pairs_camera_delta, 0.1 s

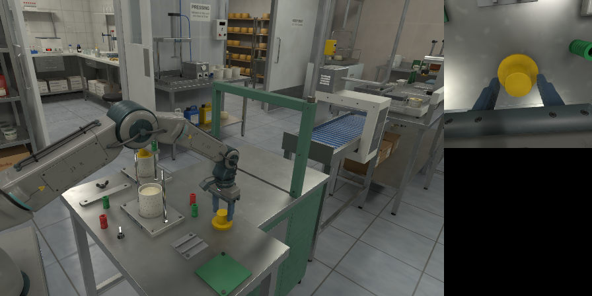R 3 232 1016, -4 92 40, -71 -31 63, 59. Base. Camera 663, 4 -92 -40

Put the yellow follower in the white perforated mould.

position x=+0 y=+11 z=+5 rotation rx=-0.1 ry=+0.0 rz=+0.0 | base forward=+0 left=+0 turn_left=+0.0
